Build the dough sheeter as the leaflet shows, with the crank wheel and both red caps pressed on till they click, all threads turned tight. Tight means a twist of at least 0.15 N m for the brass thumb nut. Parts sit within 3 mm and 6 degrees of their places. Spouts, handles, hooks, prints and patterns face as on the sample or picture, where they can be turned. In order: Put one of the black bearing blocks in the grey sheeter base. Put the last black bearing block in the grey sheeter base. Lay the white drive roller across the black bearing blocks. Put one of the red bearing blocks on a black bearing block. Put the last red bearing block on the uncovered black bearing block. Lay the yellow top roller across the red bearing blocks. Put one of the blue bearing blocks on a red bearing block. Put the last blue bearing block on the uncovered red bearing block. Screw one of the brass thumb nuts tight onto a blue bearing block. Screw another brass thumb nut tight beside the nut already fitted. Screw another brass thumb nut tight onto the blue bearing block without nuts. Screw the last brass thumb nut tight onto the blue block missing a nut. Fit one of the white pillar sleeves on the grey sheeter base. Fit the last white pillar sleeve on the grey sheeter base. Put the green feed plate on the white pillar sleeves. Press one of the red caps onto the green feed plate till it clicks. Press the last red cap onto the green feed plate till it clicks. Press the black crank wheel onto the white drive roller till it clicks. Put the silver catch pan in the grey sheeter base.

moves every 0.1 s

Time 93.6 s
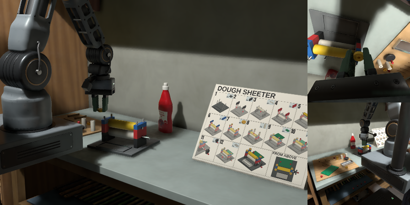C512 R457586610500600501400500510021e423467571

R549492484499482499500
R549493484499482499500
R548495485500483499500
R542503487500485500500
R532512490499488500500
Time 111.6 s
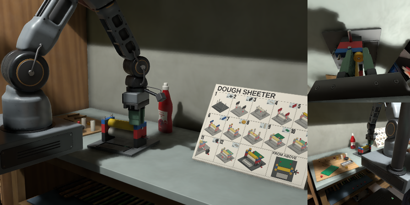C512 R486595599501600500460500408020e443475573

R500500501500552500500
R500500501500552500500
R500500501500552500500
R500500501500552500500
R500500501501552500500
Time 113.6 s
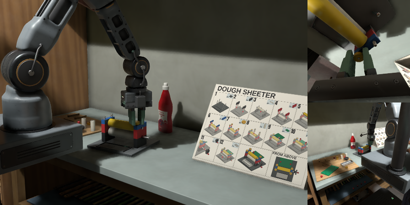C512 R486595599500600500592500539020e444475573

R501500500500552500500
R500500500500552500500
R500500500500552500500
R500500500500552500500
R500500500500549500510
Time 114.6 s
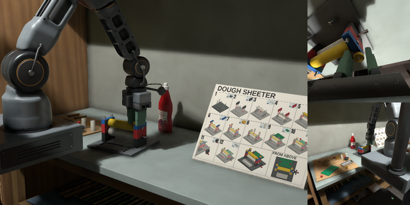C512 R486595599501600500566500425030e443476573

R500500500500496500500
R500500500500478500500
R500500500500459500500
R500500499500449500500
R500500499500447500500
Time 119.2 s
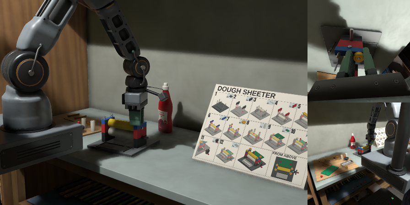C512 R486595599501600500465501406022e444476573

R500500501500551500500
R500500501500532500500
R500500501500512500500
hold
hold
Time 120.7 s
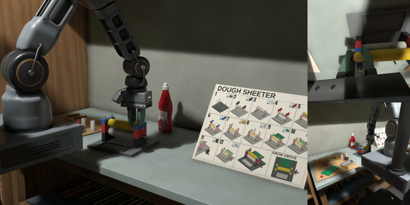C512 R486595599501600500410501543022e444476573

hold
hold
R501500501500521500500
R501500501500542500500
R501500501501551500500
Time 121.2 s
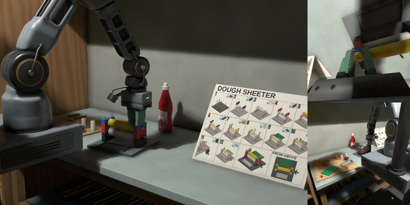C512 R486595599500600500427500568022e444476573

R501500501501552500500
R501500501500552500500
R501500501500548500500
R501500501501530500500
R501500501501511500500
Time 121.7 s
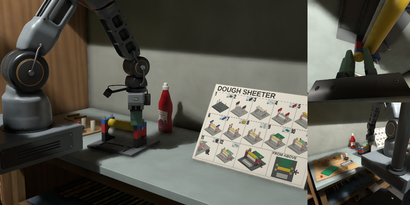C512 R486595599500600500500500600022e444476573

hold
hold
R501500501500522500500
R501500500500543500500
R501500500500551500500
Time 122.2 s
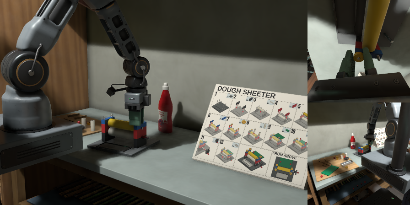C512 R486595599500600500526500597022e444476573

R501500500500552500500
R501500500500552500500
R501500500500548500500
R501500500500530500500
R501500500500511500500
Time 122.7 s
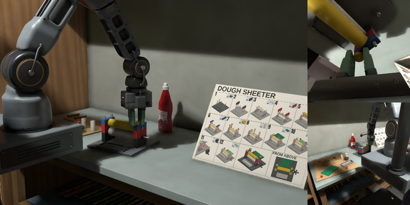C512 R486595599500600500593500537022e444476573

hold
hold
R501500500500522500500
R501500500500543500500
R501500500500551500500
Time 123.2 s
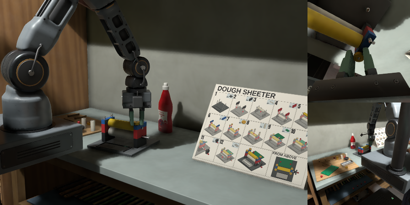C512 R486595599500600500600500505022e444476573

R500500500500552500500
R500500500500552500500
R500500500500548500500
R500500500500531500500
R500500500500512500500
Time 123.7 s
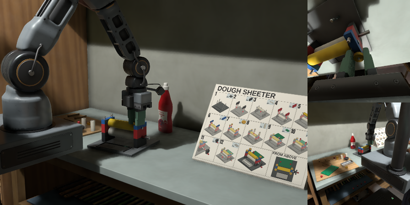C512 R486595599500600500571500429022e444476573

hold
hold
R500500500500502500500
R500500500500504500510
R500500500500503500509
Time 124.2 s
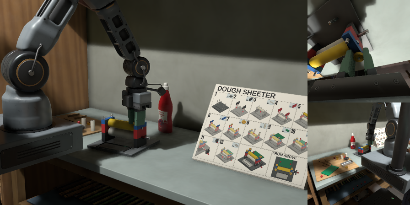C512 R486595599500600500567500425022e444476573

hold
hold
R500500500500497500500
R500500500500478500500
R500500500500457500500
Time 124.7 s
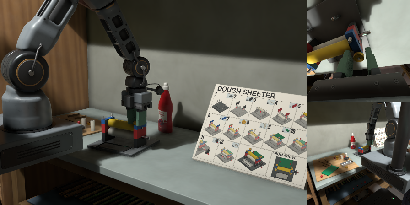C512 R486595599500600500581500442030e444476573

R500500500500448500500
R500500500500447500500
R500500500500446500500
R500500500500446500500
R501500500500446500500
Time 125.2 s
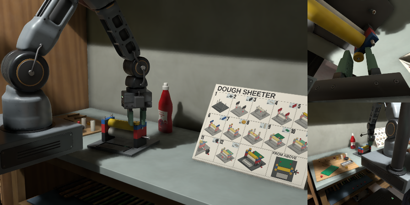C512 R486595599500600500593500537030e444476573

R501500500500446500500
R500500500500446500500
R500500500500446500500
R500500500500446500500
R500500500500446500500
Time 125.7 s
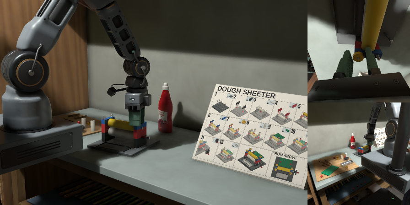C512 R486595599500600500517500599030e444476573

R500500500500446500500
R500499500500446500500
R500500500500446500500
R500500500500446500500
R500500500500446500500
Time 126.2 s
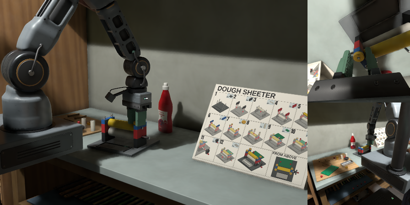C512 R486595599500600500433500574030e444476573

R500500500500446500500
R500500500500446499500
R500500500500446499500
R500500500500446500500
R500500500500450500500
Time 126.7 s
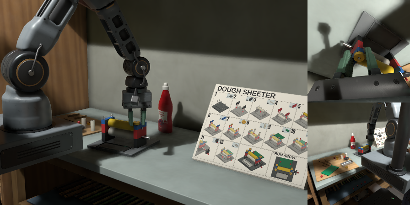C512 R486595599500600500404500473030e444476573

R500500500500468500500
hold
hold
R500500500500500500484
hold
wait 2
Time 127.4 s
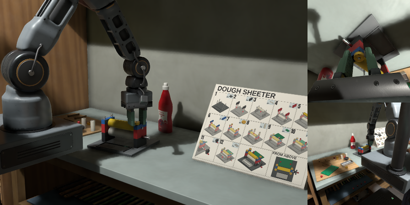C512 R486595599500600500411501455028e444476573

hold
hold
R501500500500504500500
R501500500500521500493
R501500500500540500504
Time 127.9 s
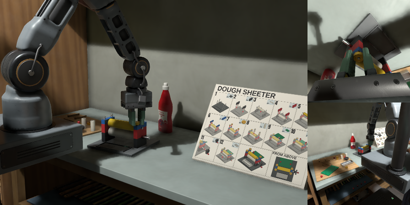C512 R486595599500600500406500466021e444476573

R501500500500550500500
R501500501500552500500
R501500501500552500490
R501500500500548500500
R500500500500530500500
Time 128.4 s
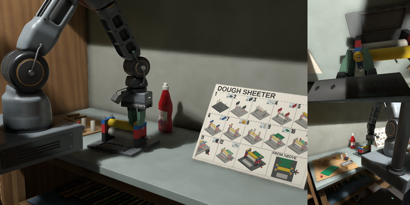C512 R486595599500600500415500553021e444476573

hold
hold
hold
hold
hold
R500500500500515500500
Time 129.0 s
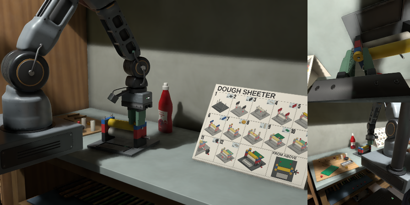C512 R486595599500600500422500563021e444476573

R500500500500526500500
R500500500500520500500
hold
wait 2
R500500500500501500511
hold
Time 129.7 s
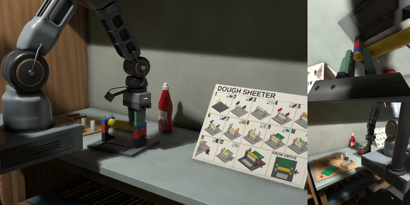C512 R486595599501600500438500579022e444476573

hold
hold
hold
hold
R500496500
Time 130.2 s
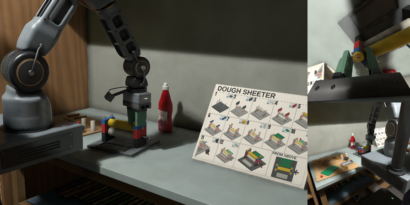C512 R486595599501600500439500579033e444476573

R500489500
R497479500
R494470502500499500500
R484471506500498500506
R471484512500496500500
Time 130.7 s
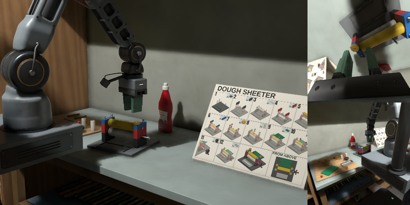C512 R481583601501600500437500578033e435470569

R461497516500495501500
R455506519500495501500
R452510520500495500500
R450511520500494500500
R450511520501494500500
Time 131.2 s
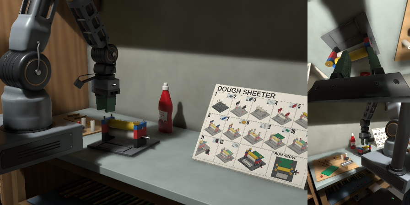C512 R456586612501600500429501571039e425468571

R451512519501494501500
R452512519500494501500
R451511520500494501500
R451511520500494501500
R451512520500494500500
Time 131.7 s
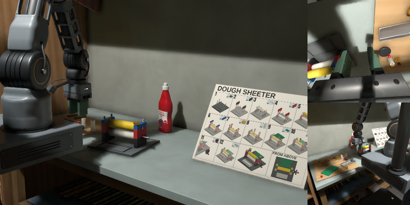C512 R430592622501600500422501563039e417469579

R451512520501494500500
R450511520501494501500
R451512520500494501500
R451514520500494501500
R456517518500495501500
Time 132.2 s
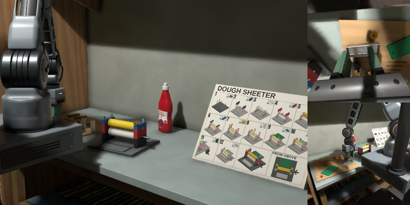C512 R403599633501600500416500554039e406474590

R465522515500496501500
R477523510501497501500
R489518505
R497510502
R500505500500500500500
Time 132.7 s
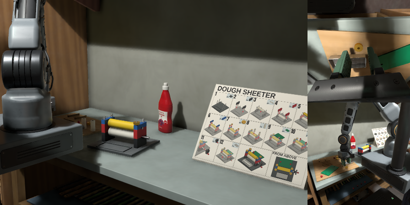C512 R395608636500600501414500551039e400481600

R500502500
R500501500
hold
hold
R500505500
R501510500
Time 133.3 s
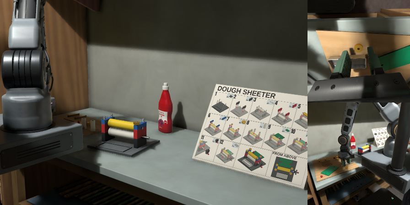C512 R395609636500600501414500551039e400482601

R501514500
R500515500
R500512500
R500508500500500500472
R500504500
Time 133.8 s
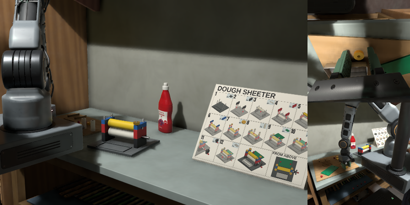C512 R395616636500600500414500551039e399486606

R500502500
hold
hold
hold
hold
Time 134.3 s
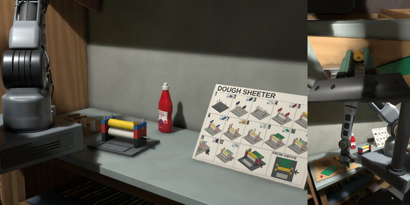C512 R395616636500600500414500551022e399487606

hold
hold
R500493500
R503485499500499500500
R514476496500495500500
R526472493500490500500
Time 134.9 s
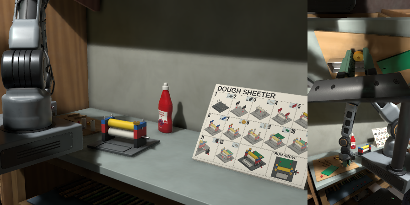C512 R396612636500600501413500549022e401482602

R538474490500485500500
R545479487500483500500
R548483487500482499500
R549483486499481499500
R549483486499481499500
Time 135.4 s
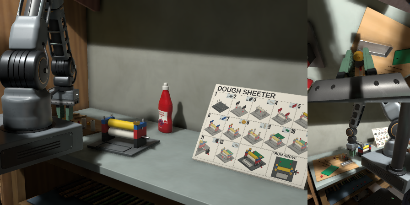C512 R421599629500600501402500518022e414473589

R549483487500481499500
R549483487500481499500
R549483487500481499500
R549482487499481499500
R549482486499481499500
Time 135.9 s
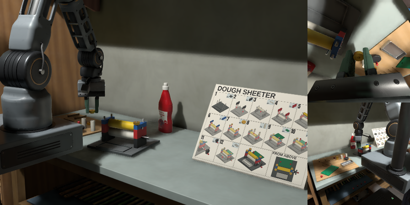C512 R447589622500600501401500483022e423470578

R549483486500481500500
R550483487500481500500
R550483487499481499500
R549484487499481499500
R547489488500481499500
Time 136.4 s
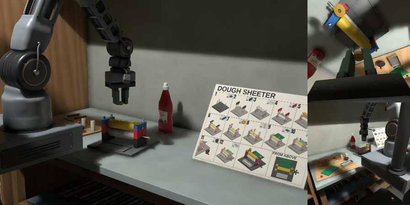C512 R474580614500600500413500450022e430470572

R544498489500482499500
R533513492500485499500
R521524495500489500500
R510523498500494500500
R504516499
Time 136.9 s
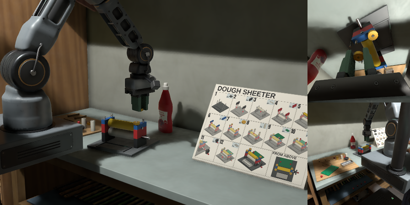C512 R489586610500600500428500431022e441475575

R501508500500499499500
hold
R499501501
hold
R500500500
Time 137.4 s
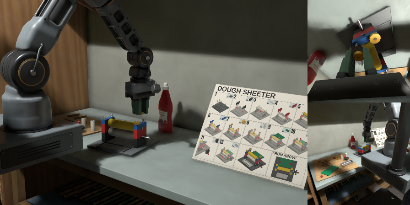C512 R489589610501600500428501430022e442476576

hold
R501500499
R504500498
R506501496
R506504496
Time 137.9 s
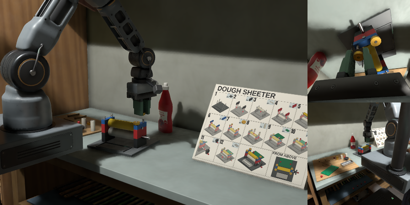C512 R491589609501600500428501430022e443476576

R504507497
R502508499
R501508500
R500508500
R500507500
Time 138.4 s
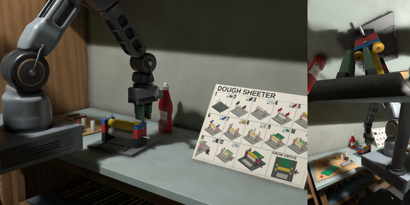C512 R492594608501600500428501430022e445478577

R500504500
hold
hold
R500501500500522500500
R501501500500544500500
R501501500500552501500
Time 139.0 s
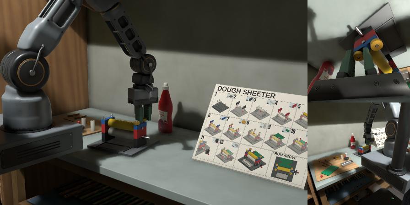C512 R491594608501600500410501456022e446479577

R501501500500552501500
R501501500500552500500
R501501500500553500500
R500501500500553500500
R500501500500553500500
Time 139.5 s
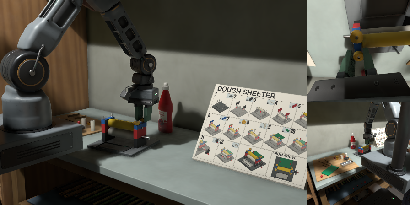C512 R492594608501600500414500550022e446479577

R500501500500552501500
R500501500500552501500
R500501500500553500500
R500501500500553500500
R500501500500553500500
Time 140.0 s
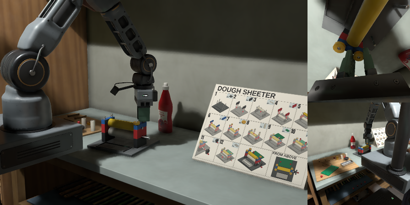C512 R492594608500600500494500600022e446479577

R500501500500552500500
R500501500500552500500
R500501500500553500500
R500501500500553500500
R500501500500552500500
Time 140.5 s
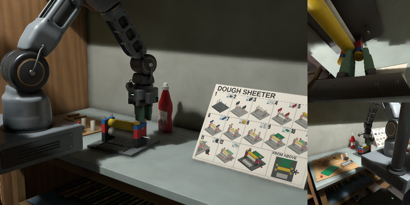C512 R492594608500600500574500568022e446479577

R500501500500552500500
R500501500500553500500
R500501500500553500500
R500501500500552500500
R500501501500552500500
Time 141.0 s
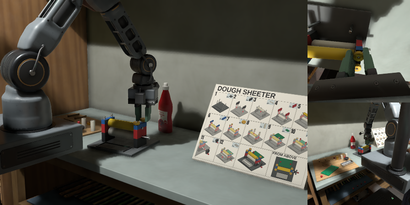C512 R491594608500600500594500467022e446479577

R500501501500549500510
R500501501500531500508
hold
hold
R500500500501500500500
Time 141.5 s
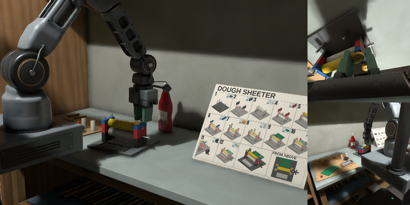C512 R492595608500600500569500428030e446479577

hold
R500500500500496500500
R501500500500478500500
R501500500500459500500
R500500500500450500500
